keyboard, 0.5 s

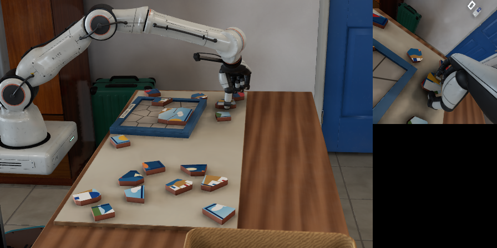R 130 676 1887, 0 100 0, 17 0 98, 34, tips 21 29 164, 21 105 165, 9 61 93, -14 57 83, -30 57 75. Base. Camera 697, -1 37 93, 100 3 0

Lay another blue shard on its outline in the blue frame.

> a12 r31 s7 x14 middle 0 2 -3 ring 0 3 -3 little -1 2 -3
